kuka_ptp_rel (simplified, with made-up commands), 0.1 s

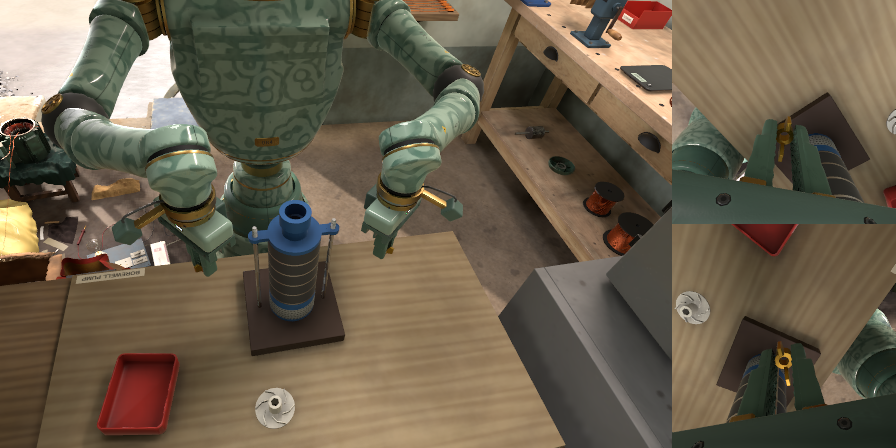R joints 84 19 -58 71 124 -142 -29, 581 -148 232, 0 1 -100, -78 -62 -1, 15. L joints 91 22 -74 71 123 -125 -48, 582 149 218, 1 1 -100, 66 -75 0, 15. Torso joints 328. Base. Camera 998 -91 782, -63 22 -74, 23 97 10

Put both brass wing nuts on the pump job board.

R: PTP_REL {A1 -2.00, A2 0.12, A3 1.33, A4 -0.36, A5 -2.55, A6 0.80, A7 -6.39}
R: GRIP(0.0)
L: PTP_REL {A1 -2.37, A2 0.15, A3 1.34, A4 -0.65, A5 -2.56, A6 0.96, A7 -6.31}
L: GRIP(0.0)
SET_torso({t1 1.0})
